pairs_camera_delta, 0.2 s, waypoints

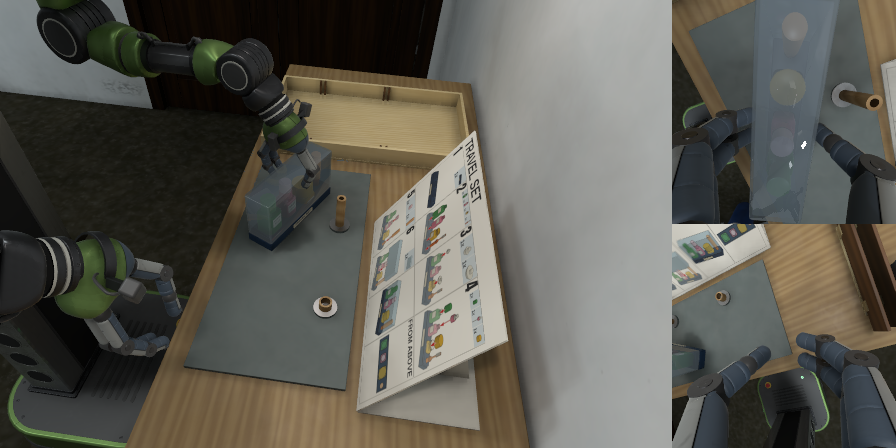R -221 126 570, 37 60 70, -35 80 -50, 26, tips 0 -22 146, 12 21 147, -12 21 146. L -92 -100 911, 0 60 80, 84 43 -32, 55, tips 0 36 145, 12 -36 147, -12 -36 147. Base. Camera 713, 5 -69 -72

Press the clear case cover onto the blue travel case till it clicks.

R: position x=+1 y=+1 z=+0 grip=-1 thumb thumb_x=+0 thumb_y=+1 thumb_z=-1 index index_x=+0 index_y=+0 index_z=+0 middle middle_x=+0 middle_y=-1 middle_z=+0 | L: position x=+0 y=+3 z=+3 grip=-15 thumb thumb_x=+0 thumb_y=-24 thumb_z=-7 index index_x=+0 index_y=+20 index_z=-5 middle middle_x=+0 middle_y=+20 middle_z=-5 | base forward=+1 left=+1 turn_left=+0.0
